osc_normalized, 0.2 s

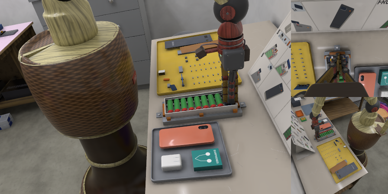R 527 -167 804, 0 0 -100, 8 -100 0, 0. Camera 435 -822 1314, -20 79 -58, 98 11 -19

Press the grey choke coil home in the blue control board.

[0.016, -0.005, 0.073, 0.000, 0.000, 0.000, 1.00]
